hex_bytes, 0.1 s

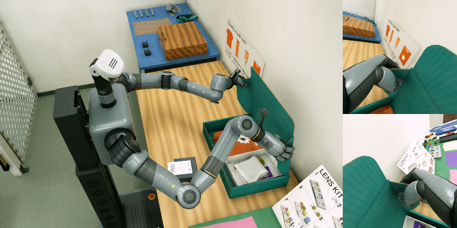R 420 913 741, 74 57 37, 36 13 -92, 0, tips 18 48 118, 25 61 124, 6 66 124, -15 70 121. L 336 911 1144, 83 56 -3, 6 -14 -99, 0, tips 18 -47 118, 25 -59 123, 6 -67 124, -15 -76 121. Base. Camera 1214, -4 69 72, 100 6 0

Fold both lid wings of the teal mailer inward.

800800800800800800FFF7F47CC82080082780D80080D8068008008007FB7F07FC7D87F883FFFF7F483A81A8077BF8148007CC80D8007E6801800800800
